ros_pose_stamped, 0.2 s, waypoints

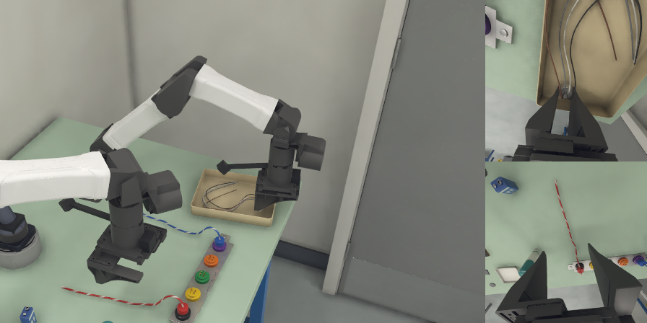R 261 -64 121, -4 1 -100, 4 100 0, 75. L 474 291 30, 0 0 -100, -13 99 0, 21. Camera 654 -707 955, -17 77 -62, 96 26 5
right_pose: {position: {x: 0.2607, y: -0.0642, z: 0.1208}, orientation: {x: -0.020, y: -1.000, z: -0.002, w: 0.018}}
right_gripper: {position: 0.0750}
left_pose: {position: {x: 0.4737, y: 0.2914, z: 0.0300}, orientation: {x: -0.063, y: 0.998, z: -0.002, w: 0.001}}
left_gripper: {position: 0.0210}

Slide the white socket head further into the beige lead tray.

left_pose: {position: {x: 0.4770, y: 0.3042, z: 0.0320}, orientation: {x: -0.046, y: 0.999, z: -0.003, w: 0.005}}
left_gripper: {position: 0.0110}
